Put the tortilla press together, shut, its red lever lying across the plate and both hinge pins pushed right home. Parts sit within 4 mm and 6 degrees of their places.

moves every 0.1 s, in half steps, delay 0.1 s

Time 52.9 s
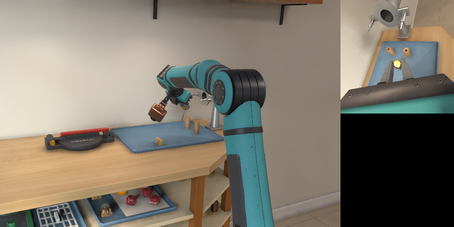C514 R516595642532568566571529436021

R393526418524542587500
R395526418520542588500
R395524416514544589500
R395526416510544588500
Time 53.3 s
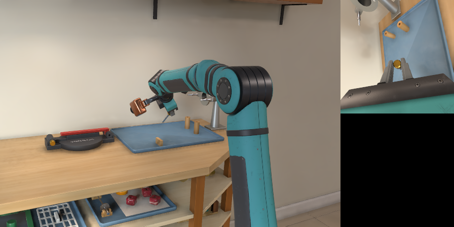C514 R499600629516569570533563430021

R392526414504544589500
R392528414500546588500
R392526414494546589500
R394526414490546588500
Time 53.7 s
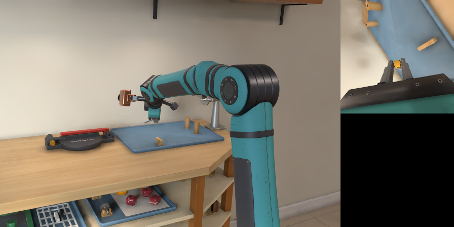C514 R482604617500571570483570430021

R394526414485548587500
R394526412481548586500
R394526414476548583500
R395528416472548579500
